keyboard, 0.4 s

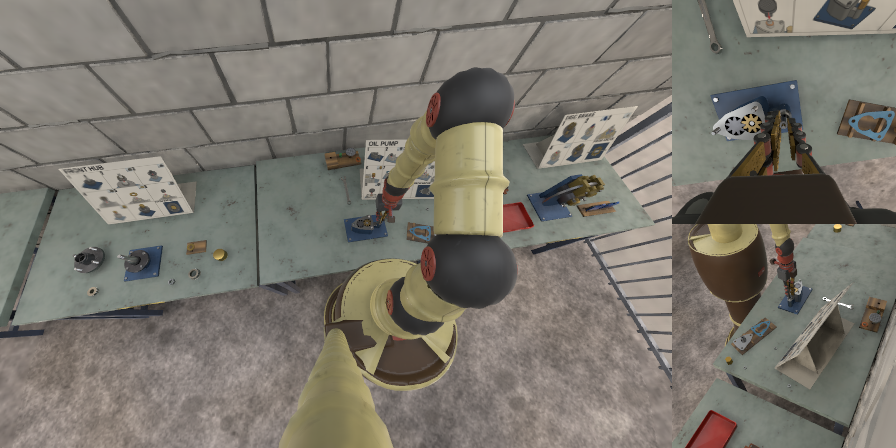R 204 920 404, 0 100 0, 100 0 3, 10. Base. Camera 1027, 0 93 38, 100 0 0

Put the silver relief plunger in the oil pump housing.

> f7 x10
